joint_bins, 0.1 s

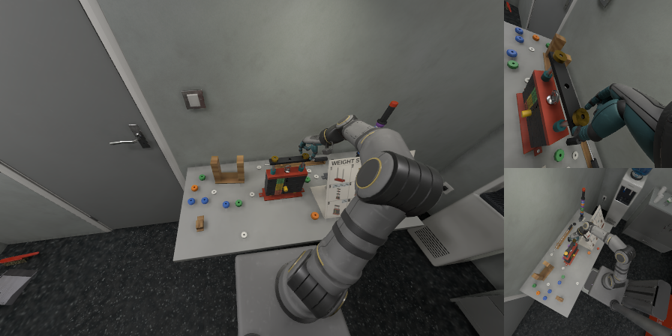R joints 55 25 31 93 26 50 -76, 509 -144 285, 0 0 -100, 83 56 0, 24, tips 13 14 105, 13 64 106, 5 37 62. Torso joints 581. Base. Camera 17 149 791, 66 -8 -75, -12 -99 0

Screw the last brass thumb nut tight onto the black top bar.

128 128 128 128 128 128 128 76 128 128 128 128 128 128 128 128 128 128 128 128 128
